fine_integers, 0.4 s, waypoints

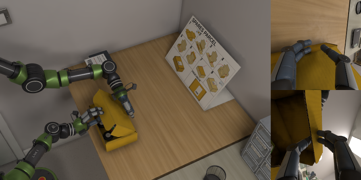R 544 0 914, 92 -3 39, -39 1 92, 1, tips 0 -8 144, 12 11 144, -12 11 144. L 684 -15 844, 21 -51 -83, -17 -86 49, 24, tips 0 21 145, 12 -20 146, -12 -20 146. Base. Camera 330 -824 2121, 26 57 -78, 91 -42 0
54401,42,91398,9168,8892,13509,135,0,-787,14379,1152,1065,14449,-1152,1051,14413,68383,-1528,84423,25882,-1434,3348,2372,0,2110,14537,1151,-1967,14628,-1152,-1976,14609,0,0,0

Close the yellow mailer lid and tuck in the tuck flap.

53317,41,92067,10602,10239,12786,2497,0,-2410,14471,1151,2652,14585,-1152,2630,14556,68243,-1556,84346,25909,-1333,3321,2255,0,2035,14526,1152,-2025,14632,-1152,-1676,14609,4,3,-2
